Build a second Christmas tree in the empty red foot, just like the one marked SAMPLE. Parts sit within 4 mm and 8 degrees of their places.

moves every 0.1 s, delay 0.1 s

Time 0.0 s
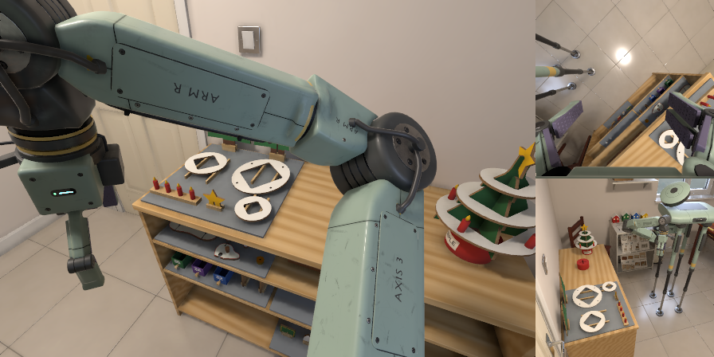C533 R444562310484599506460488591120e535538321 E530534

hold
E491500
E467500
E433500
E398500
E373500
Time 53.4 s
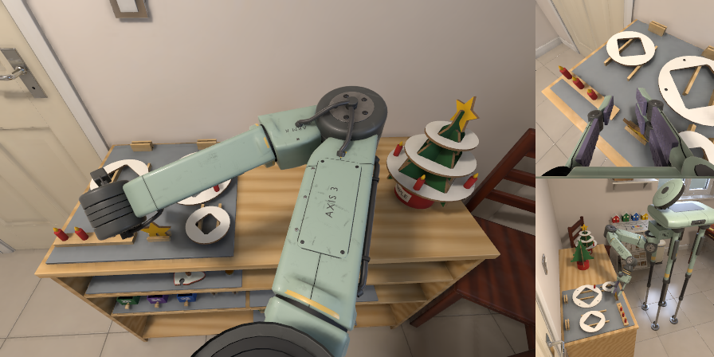C544 R416617340456572553575498566036e528554332 E497546

R471510481500492503500
R482506488500495502500
R492503494
hold
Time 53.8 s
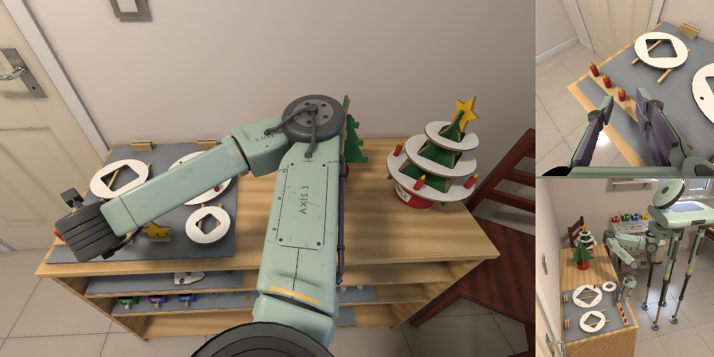C544 R404621332448571548568500574036e518559336 E497546

hold
hold
R499502501
R497506503
R495512505500499500500
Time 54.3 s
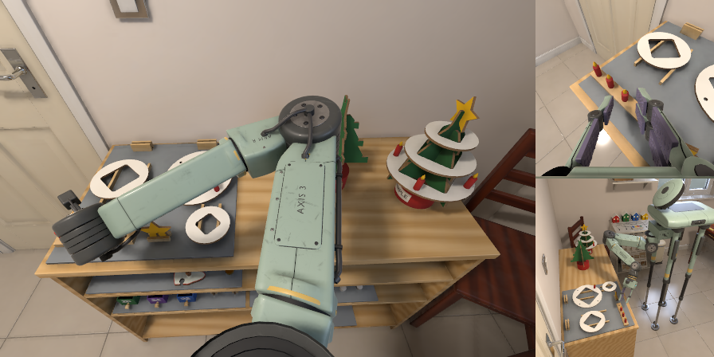C544 R403622332448571548567500574036e517559337 E497546

R493516507e493508502
R492518508
R491516509
R491514508
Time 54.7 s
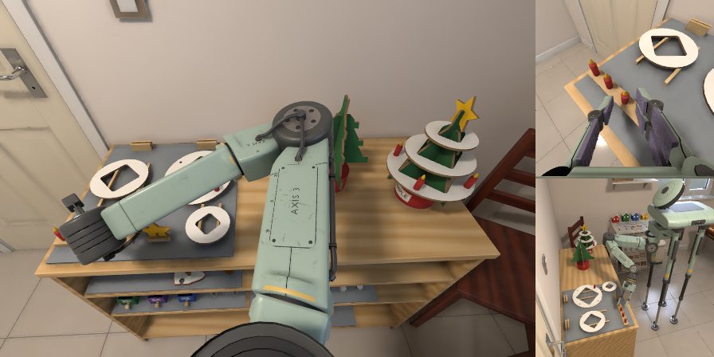C544 R400628335447571547567500574036e514563338 E497546

R492512507
R495508505
R497504504
hold
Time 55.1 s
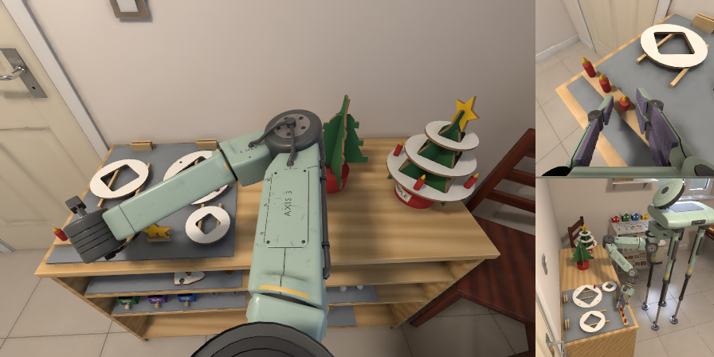C544 R397633337447571547567500574036e512567339 E497546

R499501500
R500500500500500500473
R500500500
hold
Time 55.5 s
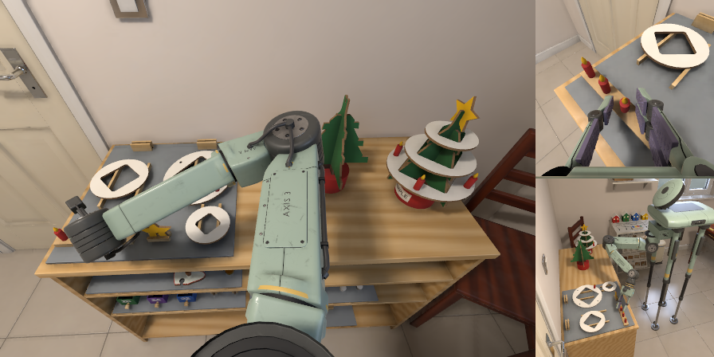C544 R397633338447571547567500575035e511567339 E497546

hold
hold
hold
hold
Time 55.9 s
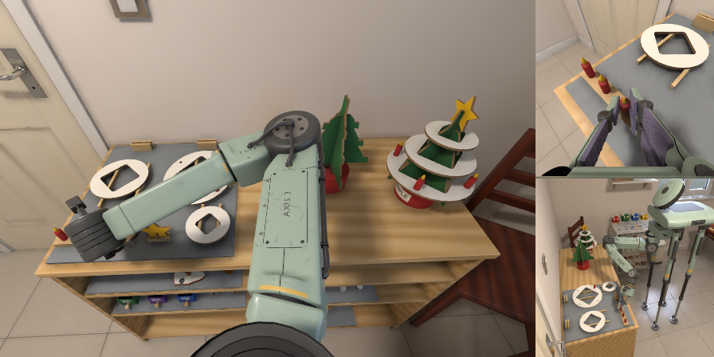C544 R397633338447571547567500575015e511567339 E497546

hold
hold
R500497500
R500493500
R500486500
